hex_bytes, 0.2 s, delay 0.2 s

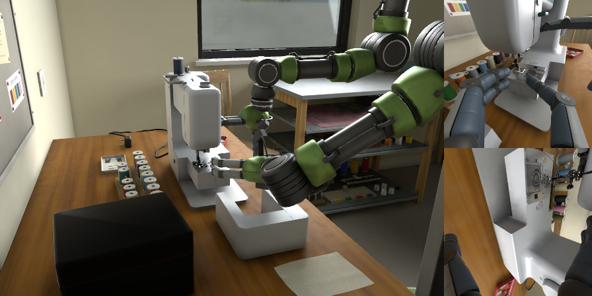R 16 346 946, -64 74 -20, -71 -67 -22, 126, tips 0 -103 127, 12 103 128, -12 102 129. L 3 326 799, -73 17 67, 69 17 71, 25, tips 0 22 145, 12 -21 146, -12 -21 146. Base. Camera 433, 0 34 94, 100 0 0

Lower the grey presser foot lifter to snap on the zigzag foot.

7F986D7BA7C87F37F4000800800800800800800800800800800800800800800800CBC800800800800800800800800800800800800
